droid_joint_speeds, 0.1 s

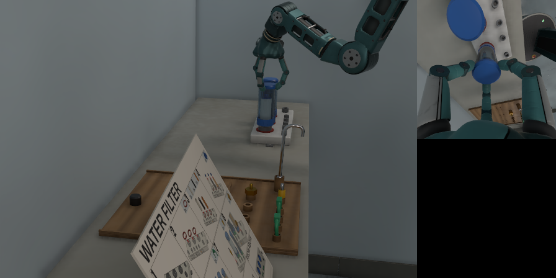R joints 15 16 104 -14 -81 -161, 498 -139 183, 1 0 -100, -80 59 -1, 49, tips 0 -33 152, 28 16 151, -28 16 152. Torso joints 819. Base. Camera -17 1489 554, 38 -87 -31, -91 -41 1

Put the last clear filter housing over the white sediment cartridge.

[0.00, -0.02, -0.05, 0.00, 0.07, 0.02, 0.77, 0.000, 0.000, 0.000, 0.000, 0.000, 0.000, 0.000, 0.000, 0.000, 0.000, 0.000, 0.000, 0.00]
